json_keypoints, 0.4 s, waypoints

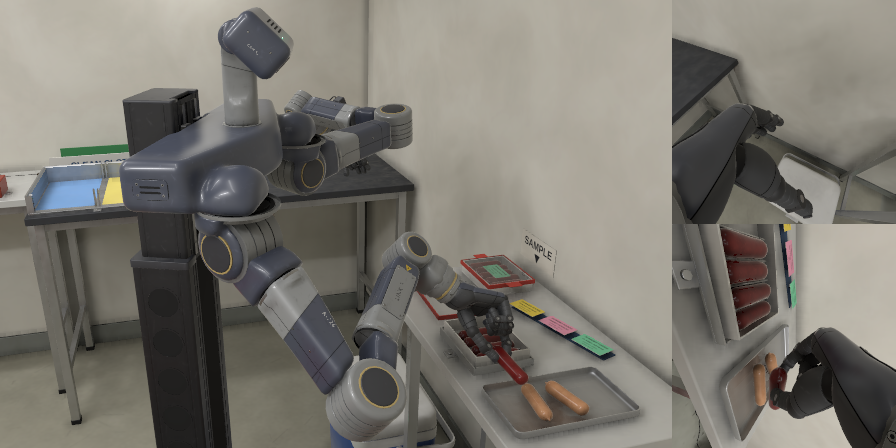R 501 -83 81, 46 -53 -71, 73 69 -5, 10, tips 13 30 124, 16 65 125, 6 45 65, -10 42 58, -22 41 53. L 165 626 201, 45 -30 -84, -37 -92 13, 96, tips 15 12 123, 21 -106 124, 4 -106 125, -13 -107 122, -28 -104 102. Base. Camera 361 -1078 694, -14 92 -36, 99 14 -1
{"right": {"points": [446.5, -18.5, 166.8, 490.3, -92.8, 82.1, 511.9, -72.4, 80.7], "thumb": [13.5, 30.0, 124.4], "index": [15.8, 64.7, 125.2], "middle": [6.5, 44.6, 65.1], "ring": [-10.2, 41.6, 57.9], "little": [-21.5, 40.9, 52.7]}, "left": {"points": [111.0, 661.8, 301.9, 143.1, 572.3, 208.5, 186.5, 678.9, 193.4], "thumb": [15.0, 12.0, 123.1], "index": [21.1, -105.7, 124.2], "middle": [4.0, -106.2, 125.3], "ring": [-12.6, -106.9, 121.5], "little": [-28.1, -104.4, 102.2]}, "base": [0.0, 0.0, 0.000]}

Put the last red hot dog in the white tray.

{"right": {"points": [422.5, 4.6, 171.7, 482.1, -47.7, 81.1, 491.9, -30.3, 79.8], "thumb": [13.5, 36.9, 122.4], "index": [16.5, 59.0, 123.8], "middle": [6.5, 44.8, 65.1], "ring": [-10.5, 42.1, 57.8], "little": [-21.1, 40.8, 53.0]}, "left": {"points": [110.9, 661.6, 301.9, 143.2, 572.3, 208.4, 186.5, 678.8, 193.5]}, "base": [0.2, 0.0, 0.000]}
